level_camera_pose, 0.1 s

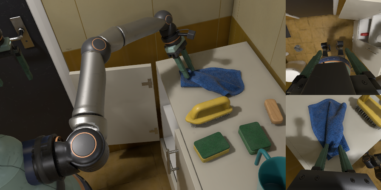R 91 802 821, 37 90 -23, -53 1 -85, 32. L -459 602 642, 0 100 0, 98 0 21, 80. Camera 1686, -8 74 66, 99 11 0
R523701455537590477447501415032 L385651411500600500598500521080

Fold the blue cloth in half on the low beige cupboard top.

R524698455537590477447501415035
